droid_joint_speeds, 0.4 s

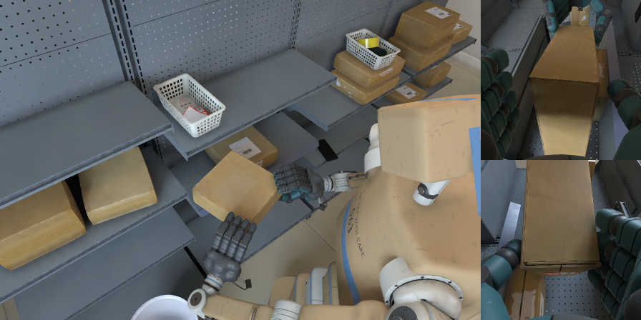R joints -44 26 100 -10 46 30, 284 -359 121, 96 29 5, -5 0 100, 82, tips 0 -57 180, 43 51 184, 14 51 184, -14 51 184, -43 51 184. L joints 34 -8 30 92 -99 -119, 401 -151 119, -34 -92 17, -6 -16 -98, 121, tips 0 74 180, 43 -72 184, 14 -72 184, -14 -72 184, -43 -72 184. Torso joints 449. Camera 345 425 1174, 8 -65 -76, -99 -14 2

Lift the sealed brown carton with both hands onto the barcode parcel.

[0.01, 0.16, -0.12, 0.36, 0.05, -0.18, 0.57, 0.000, 0.000, 0.000, 0.000, 0.000, 0.000, 0.000, 0.000, 0.000, 0.000, 0.000, 0.000, 0.000, 0.000, 0.000, -0.21, 0.11, 0.36, 0.02, -0.13, 0.17, 0.12, 0.000, 0.005, 0.000, 0.000, -0.006, 0.000, 0.000, -0.006, 0.000, 0.000, -0.006, 0.000, 0.000, -0.006, 0.000, 0.000]
